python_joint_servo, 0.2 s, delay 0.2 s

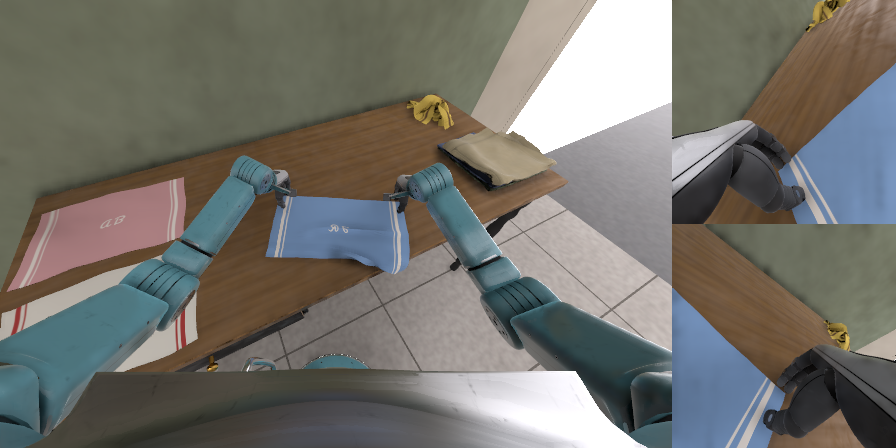R joints 36 16 -27 84 8 -71 29, 592 -199 828, 1 -1 -100, 100 -7 1, 36, tips 15 22 124, 21 72 125, 4 73 125. L joints 42 13 -31 75 14 -66 24, 614 164 827, 0 0 -100, -100 7 0, 36, tips 15 -21 125, 21 -72 125, 5 -73 125. Torso joints 323. Base. Head 0 55. Camera 135 0 1367, 57 0 -82, 0 -100 0
right.servo_j([0.632, 0.271, -0.471, 1.464, 0.140, -1.245, 0.514])
right.gripper.move(0.036)
right.move_thumb(0.015, 0.022, 0.124)
right.move_index(0.021, 0.072, 0.125)
right.move_middle(0.004, 0.073, 0.125)
left.servo_j([0.737, 0.233, -0.547, 1.312, 0.237, -1.156, 0.414])
left.gripper.move(0.036)
left.move_thumb(0.015, -0.021, 0.125)
left.move_index(0.021, -0.072, 0.125)
left.move_middle(0.005, -0.073, 0.125)
torso.move(0.323)
base.move(0.000, 0.000, 0.000)
head.move(-0.001, 0.960)

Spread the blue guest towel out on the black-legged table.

right.servo_j([0.630, 0.280, -0.491, 1.444, 0.143, -1.217, 0.531])
right.gripper.move(0.037)
right.move_index(0.021, 0.073, 0.125)
right.move_middle(0.004, 0.072, 0.125)
left.servo_j([0.731, 0.230, -0.550, 1.295, 0.231, -1.133, 0.414])
left.move_thumb(0.015, -0.021, 0.124)
